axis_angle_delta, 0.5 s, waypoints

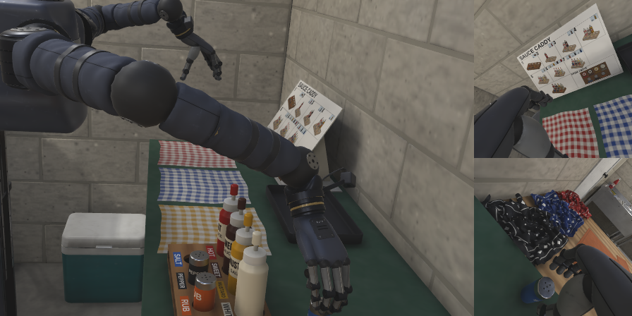R 594 -487 104, 0 0 -100, 31 -95 0, 57, tips 14 11 124, 21 83 126, 4 83 125, -13 83 122, -27 85 110. L 429 376 302, 0 0 -100, -94 -34 0, 96, tips 15 12 123, 21 -106 124, 4 -106 125, -13 -107 122, -28 -104 102. Base. Camera 300 -1231 605, 15 93 -33, 99 -13 9

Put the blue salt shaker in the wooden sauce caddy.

right position: 0.1 0.0 -3.4; gripper: 5.8; thumb: 0.0 0.0 0.0; index: 0.0 0.0 0.0; middle: 0.0 0.0 0.0; ring: 0.0 0.0 0.0; little: 0.0 0.0 0.0
left position: 0.0 0.0 0.0
base: 0.0 0.0 0.0
